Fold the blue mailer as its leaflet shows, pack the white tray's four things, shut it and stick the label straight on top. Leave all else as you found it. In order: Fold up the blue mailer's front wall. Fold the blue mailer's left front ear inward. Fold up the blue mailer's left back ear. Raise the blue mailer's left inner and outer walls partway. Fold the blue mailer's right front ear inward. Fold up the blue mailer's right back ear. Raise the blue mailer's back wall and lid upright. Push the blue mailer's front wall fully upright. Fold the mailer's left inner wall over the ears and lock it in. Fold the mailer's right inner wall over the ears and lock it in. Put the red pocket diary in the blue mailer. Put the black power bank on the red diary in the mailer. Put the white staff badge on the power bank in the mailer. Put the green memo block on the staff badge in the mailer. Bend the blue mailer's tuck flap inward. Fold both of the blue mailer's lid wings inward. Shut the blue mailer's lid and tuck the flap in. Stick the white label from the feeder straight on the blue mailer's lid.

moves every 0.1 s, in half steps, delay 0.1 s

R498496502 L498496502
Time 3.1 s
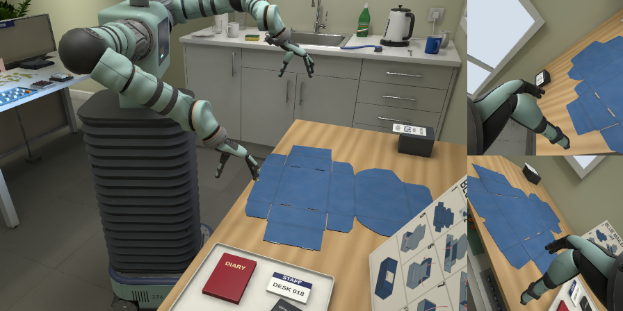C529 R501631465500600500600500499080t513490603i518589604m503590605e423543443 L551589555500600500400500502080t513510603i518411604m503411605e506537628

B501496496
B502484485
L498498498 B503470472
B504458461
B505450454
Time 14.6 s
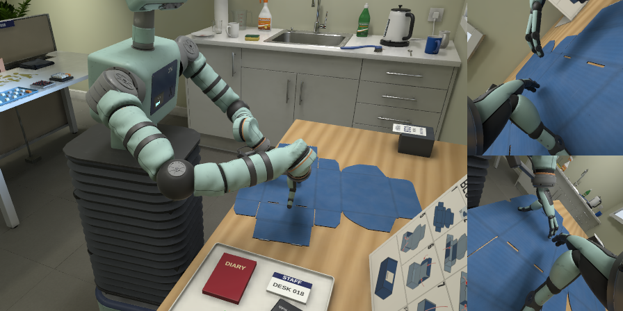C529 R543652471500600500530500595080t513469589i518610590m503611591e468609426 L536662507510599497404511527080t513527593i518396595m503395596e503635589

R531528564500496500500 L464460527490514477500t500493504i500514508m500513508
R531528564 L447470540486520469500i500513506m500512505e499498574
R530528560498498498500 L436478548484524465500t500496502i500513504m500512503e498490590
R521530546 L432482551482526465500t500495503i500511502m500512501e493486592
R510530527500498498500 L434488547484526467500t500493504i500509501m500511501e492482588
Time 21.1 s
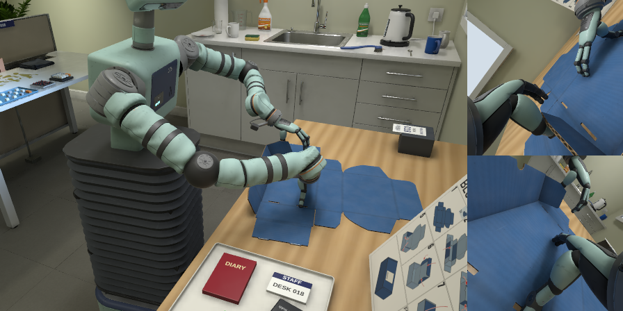C529 R553665490502600502526498597080t513469588i518610589m504610591e480615446 L553649538527596490412529538053t512493605i518428605m503428605e514607627

L488504469510488533500e526490446
Rm497495504 L482508469510488533500e524490448
L476512468508488529500
L468518470506490525500t501500499
Rm496496503 L462520473507492519500t502501499
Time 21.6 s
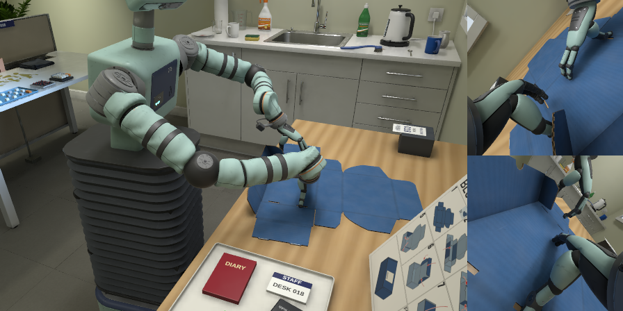C529 R553665490502600502526498597080t513469588i518610589m504610591e480615446 L548652529499600500404499528052t512492605i518428605m503428605e520606612

Rt502501502 L463522483503496512500
L469518492501498508500t502502500
L482510497
Lt501502500
Rt502500501
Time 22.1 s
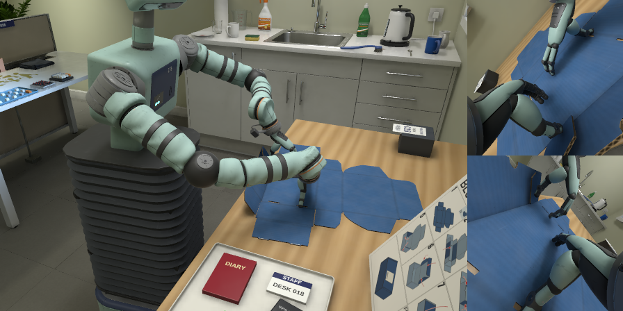C529 R553665490501600502525498597080t513469589i518610589m504611591e480615446 L540657525490599503404489525052t513493604i518428605m503428605e520609605

Lt501502500
L502490502498504496500t501506500i500497500m500497500
Rt501500500 L507466511497510488500t501513500i500491500m500491500
Rt500501500 L511444515495516484500t501519498i500486500m500486500
Rm496496502 L511430511495522488500t501523494i500484497m500483499
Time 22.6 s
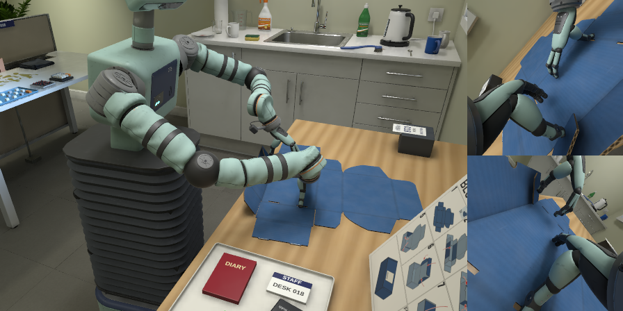C529 R553665490501600501525498597080t513469589i518610589m504611591e480615446 L541652527496600501405496530067t514501605i518421606m503422605e521608608

L515424509498526494500t500522491i500487495m500485497
Rt501500500 L521424512500530498500t500516491i500493496m500491497
L530438522502532500500t499502499i500494497
L547470541506534500500t500495502
L558498556508538501500t500492504
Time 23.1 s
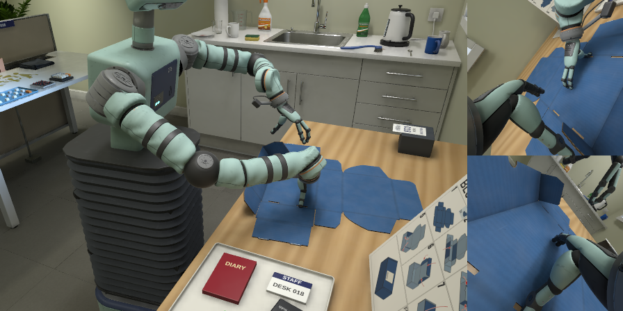C529 R553665490501600501526498597080t513469589i518610589m502611590e480615446 L549634533501600502419499558080t514522598i518408603m503405602e521595620

Rt502500501 L564508563508538499500t500495502
Rm499495503 L564510563508538497500t499497501i500496498
L562512563508538497500
Rt501501501m500495504 L562518559508538497500
L562530553506536496500
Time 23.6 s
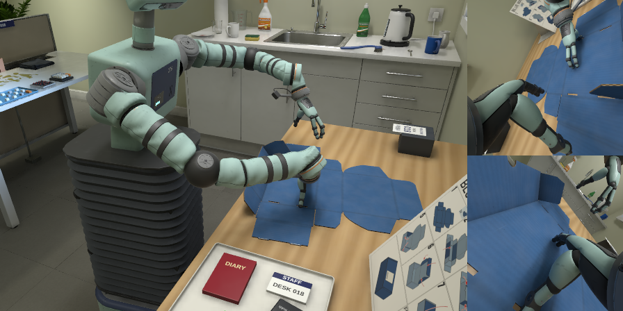C529 R553665490501600501526499597080t513468589i518610589m501611590e480615446 L567638551504600509445495583080t513516600i518408603m503405602e516593630

Rm501495504 L561542546506536496500
Rm501495504 L557552538504534496500
L556556534502532494500
Rm501495504 L554558534504532494500
Rm501495504 L546552529504530494500
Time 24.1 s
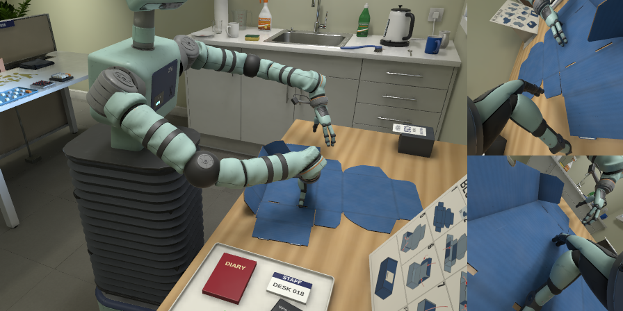C529 R554665490501600501526498596080t513469589i518610589m502611590e480615446 L584653562510599509474494596080t513516600i518408603m503405602e517601624

L525528514
Rt500501500m502495504 L506506502
hold
Rm502494504
hold
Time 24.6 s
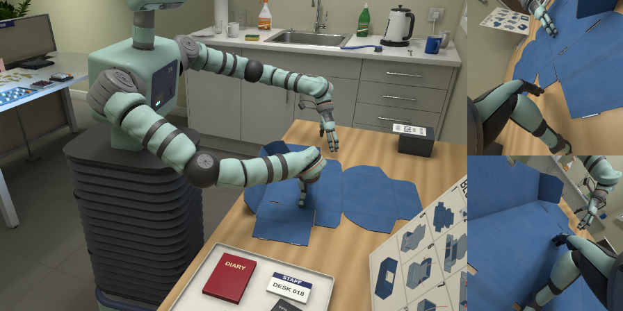C529 R554665490501600502527498596080t513469588i518610589m503611591e480615446 L587656564512599509480493598080t513516600i518408603m503405602e518603620

hold
Rt501501501
Rt501501502 L498498498500502500500
hold
hold
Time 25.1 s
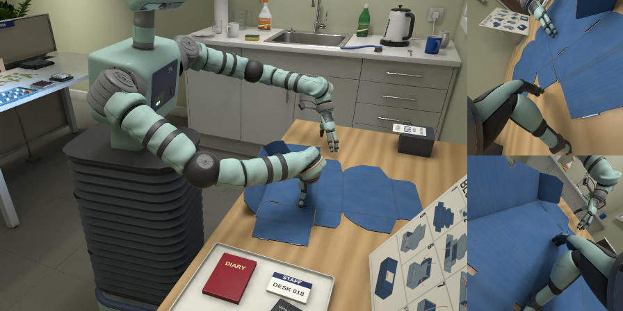C529 R554665490501600502527498596080t513469589i518610589m503611591e480615446 L587657564512599509481493598080t513516600i518408603m503405602e518603620

Rm502494504 L490516493500498500500
Rt500501501 L483534487
L487526489
L492510493
L495500490
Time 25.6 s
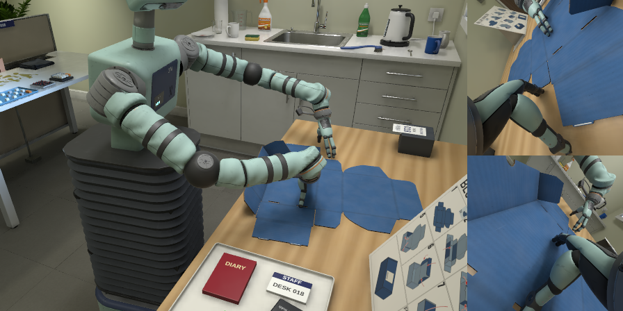C529 R554665490501600502527498596080t513469589i518610589m503611591e480615446 L585662562512599509480493598080t513516600i517408603m503405602e517606620

L495498484i501496497
Rm503493504 L497496488i501496497
L497494492i501494495
L496484494
L497474492i502492493
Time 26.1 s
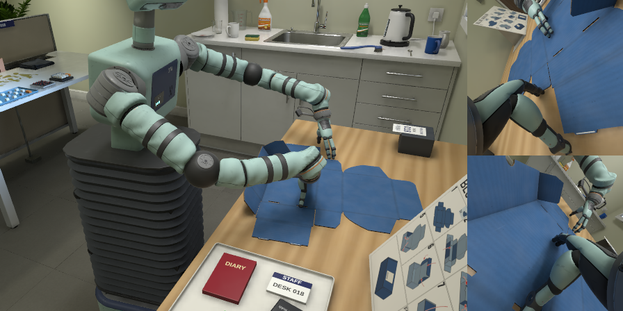C529 R554665490501600502527498596080t513469589i518610589m503611591e480615446 L584661559512599510480493598080t513516600i517410602m503405602e518606620

L495466488i502491494
L493460481i502490495
L492456475i503491497
L490454469
L489458461i504490498
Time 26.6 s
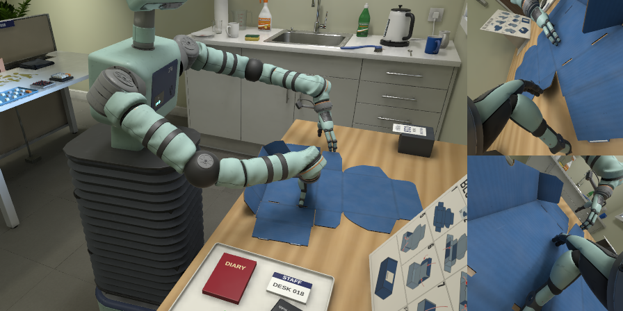C529 R554665491501600502527498596080t513469589i518610589m503610591e480615446 L583652556512599509480493598080t513516600i516410600m503405602e519602620

L487464455i504489498
Rt500501501m503494504 L485474451i504488497
Rt500501501 L486484447i503489496
L486492445
L486496447i500499500
